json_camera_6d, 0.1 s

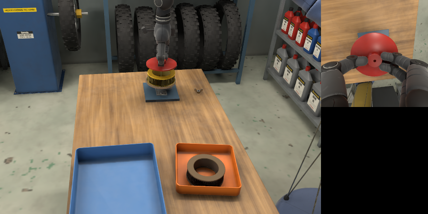R 5 -194 1429, -3 82 57, 6 -56 82, 29, tips 0 -27 158, 15 24 160, -15 23 160. Camera 805, 3 -82 -56
{"arm": {"position": [0.005, -0.194, 1.429], "rotation": [-0.998, -0.055, 0.034, 0.059, -0.565, 0.823], "gripper": 0.029, "thumb": [0.000, -0.027, 0.158], "index": [0.015, 0.024, 0.160], "middle": [-0.015, 0.023, 0.160]}}

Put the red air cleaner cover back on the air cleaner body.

{"arm": {"position": [0.005, -0.193, 1.431], "rotation": [-0.998, -0.056, 0.034, 0.060, -0.565, 0.823], "gripper": 0.014, "thumb": [0.000, -0.022, 0.156], "index": [0.015, 0.018, 0.158], "middle": [-0.015, 0.018, 0.158]}}
